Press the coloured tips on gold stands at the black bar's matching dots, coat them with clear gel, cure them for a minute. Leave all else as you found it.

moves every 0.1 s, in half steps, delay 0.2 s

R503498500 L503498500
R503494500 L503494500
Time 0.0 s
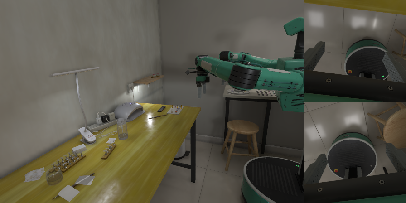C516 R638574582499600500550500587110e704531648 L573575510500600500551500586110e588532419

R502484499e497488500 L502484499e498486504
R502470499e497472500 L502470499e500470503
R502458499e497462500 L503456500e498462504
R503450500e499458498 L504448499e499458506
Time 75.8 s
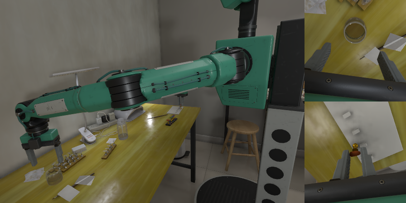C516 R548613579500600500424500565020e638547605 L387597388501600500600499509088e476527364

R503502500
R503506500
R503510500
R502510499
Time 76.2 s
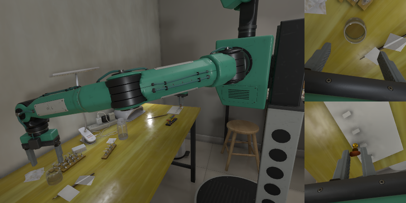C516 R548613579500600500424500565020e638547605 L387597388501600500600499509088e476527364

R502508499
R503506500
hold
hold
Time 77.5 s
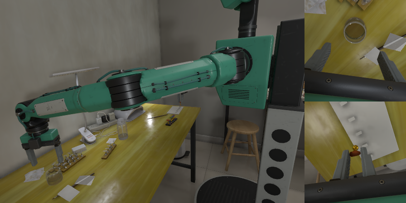C516 R546605574500600500422500562020e634546605 L387597388501600500600499509088e476527364

R458496407500494500500
R458498407498494501500
R458500407498496501500
R460500407500496500500
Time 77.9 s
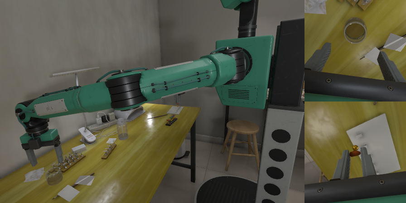C516 R537602555500600500420500559020e618548602 L387597388501600500600499509088e476527364

R460498407500496500500
R458498407498496501500
R460502410498496501500e418510451
R464510419500496500500
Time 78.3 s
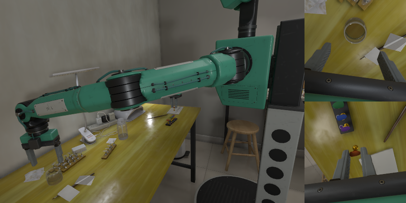C516 R528602535501600500418500557020e600553594 L387597388501600500600499509088e476526364

R470518433501496502500
R481528452500496503500
R492532473498496501500
R498528491
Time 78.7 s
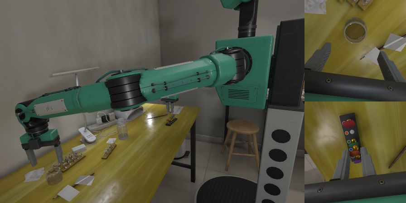C516 R519605517501600500416500554020e584556584 L387597388501600500600499509088e476526364

R500522497
hold
R503502500
hold
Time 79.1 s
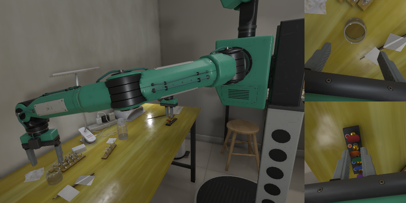C516 R518612513500600500415500553020e583559580 L387597388501600500600499509088e477526364

hold
R503500500
R503502500
R504506502
R504506502
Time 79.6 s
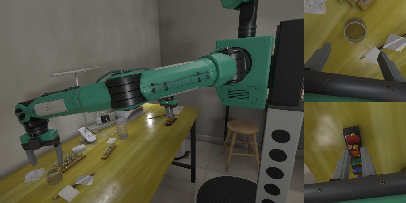C516 R518612513500600500415500553020e583559580 L387597388501600500600499509088e477526364

R503504500
R503502500
hold
R502500499
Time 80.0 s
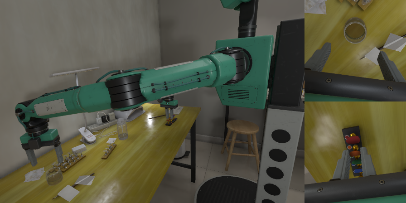C516 R518613513500600500415500553020e583560581 L387597388501600500600499509088e476526364

hold
R503498500
hold
hold
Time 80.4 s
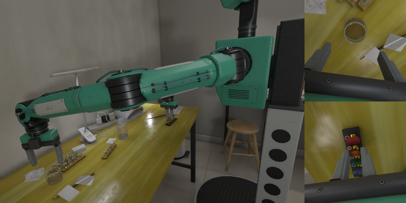C516 R518614513500600500415500553020e583560580 L387597388501600500600499509088e476526364

hold
R503498500500500500510
R503498500500500500508
hold
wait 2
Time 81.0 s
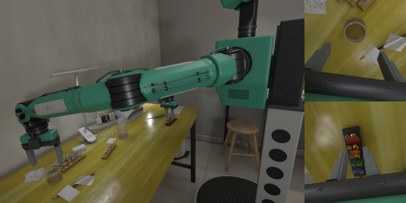C516 R518614513500600500415500553028e583560580 L387597388501600500600499509088e476526364

hold
R503486500 L502510506500500500494
R506470505498500501532 L500526513
R516456518494500505500 L499542518
R527450532490500507500 L499550518
R544460552486500511500 L501550514
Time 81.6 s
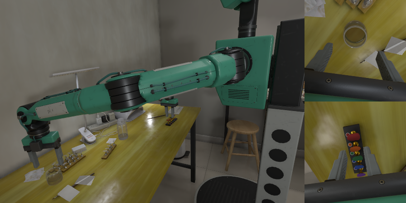C516 R519609514500600498415500553042e584559581 L387602390501600500600499509082e476528366

R559474566483500510500 L502548509
R567488572481500512500 L504540505
R568496577481500512500e634488552 L503530500
R569498578481500512500 L503516500
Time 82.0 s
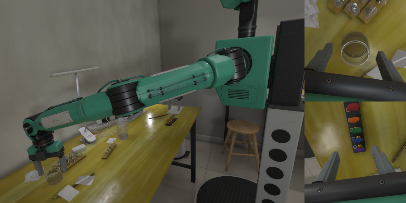C516 R529602526492599487415500553060e600557593 L386614393501600500600499509082e474534371

R567498580481500512500 L503506500500500500460
R568498581481500512500 L503500500500500500460
R569496578483500510500 L503496500500500503460
R568496577483500510500 L503496500500500503460
